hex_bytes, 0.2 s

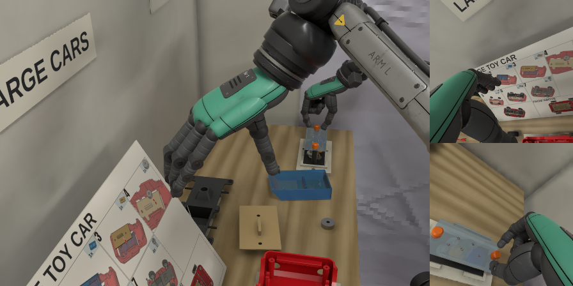R 247 580 1104, -3 100 0, -92 -3 38, 12, tips 15 27 124, 15 66 126, 7 44 69, -10 40 62, -22 40 56. L 3 314 482, 0 100 0, 99 0 15, 96, tips 15 12 123, 21 -106 124, 4 -106 125, -13 -107 122, -28 -104 102. Base. Camera 654, -1 50 87, 100 3 0

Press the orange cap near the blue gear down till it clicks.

7FE7FC7BF800800800DDD8008008008008008007FA7FF80E8007FF80D800800800800800800800800800000800800800800800800800800800800800800800800800800800800
